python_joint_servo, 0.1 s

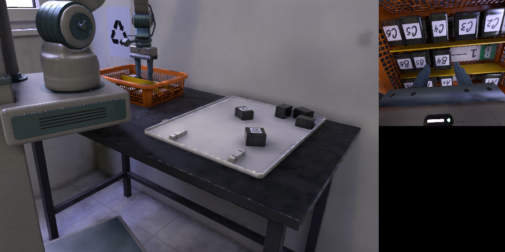R joints -21 38 20 116 -25 30 39, 419 275 83, 0 0 -100, -35 94 0, 52. Torso joints 522. Base. Camera -158 -853 379, 54 75 -38, 82 -58 3
arm.servo_j([-0.367, 0.660, 0.355, 2.024, -0.438, 0.530, 0.682])
arm.gripper.move(0.052)
torso.move(0.522)
base.move(0.000, 0.000, 0.000)

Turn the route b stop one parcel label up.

arm.servo_j([-0.237, 0.584, 0.446, 1.976, -0.375, 0.700, 0.503])
base.move(0.000, 0.000, -0.001)
